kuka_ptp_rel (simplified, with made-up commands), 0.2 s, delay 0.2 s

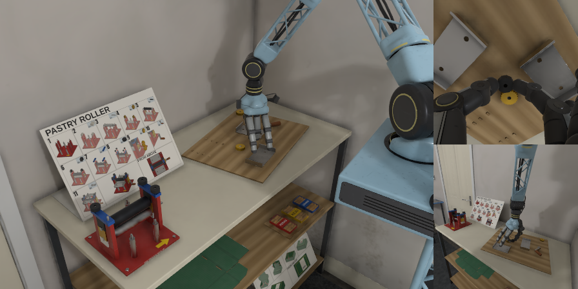R joints 40 49 31 111 -47 33 -118, 651 -167 910, 0 -1 -100, -78 62 -1, 20, tips 0 -23 175, 30 110 168, 0 20 177, -30 110 168. Torso joints 614. Camera -66 1014 1707, 51 -68 -52, -80 -60 -1

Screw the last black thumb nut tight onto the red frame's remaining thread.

PTP_REL {A1 0.08, A2 -0.10, A3 0.02, A4 0.10, A5 0.04, A6 -0.03, A7 -0.06}
GRIP(5.3)
SET_index({index_x 0.0, index_y -4.6, index_z 1.7})
SET_ring({ring_x 0.0, ring_y -4.8, ring_z 1.9})
